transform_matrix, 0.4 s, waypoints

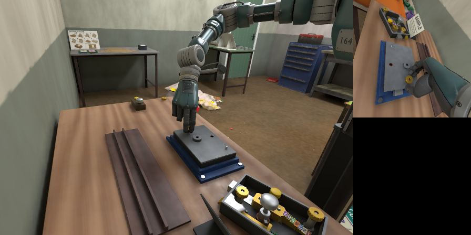R 524 -70 66, 0 -1 -100, 29 96 -1, 31, tips 15 23 125, 23 70 125, 6 70 125, -10 41 66, -21 39 59. Base. Camera 667 450 361, -17 -88 -45, -98 17 4
matrix: -0.958 0.287 0.003 0.524 0.287 0.958 -0.008 -0.070 -0.005 -0.007 -1.000 0.066; gripper: 0.031; thumb: 0.015 0.023 0.125; index: 0.023 0.070 0.125; middle: 0.006 0.070 0.125; ring: -0.010 0.041 0.066; little: -0.021 0.039 0.059
base: 0.000 0.000 0.000

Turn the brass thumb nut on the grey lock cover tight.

matrix: -0.890 -0.457 0.007 0.523 -0.457 0.890 -0.005 -0.069 -0.004 -0.008 -1.000 0.067; index: 0.023 0.069 0.125; middle: 0.006 0.069 0.125; ring: -0.010 0.041 0.065; little: -0.021 0.040 0.059
